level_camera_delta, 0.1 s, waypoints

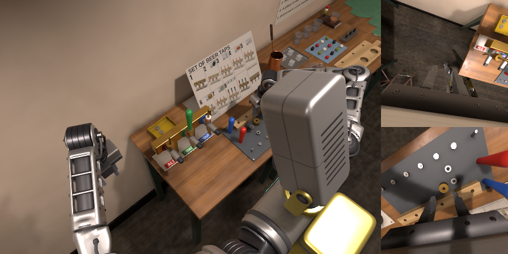R 292 960 740, 0 100 0, -90 0 -44, 40. L -255 700 311, 0 100 0, 72 0 70, 34. Base. Camera 1052, -2 82 57, 100 3 0

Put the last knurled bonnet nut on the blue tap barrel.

R501512500500509500500 L500500500500499500500 B500500500
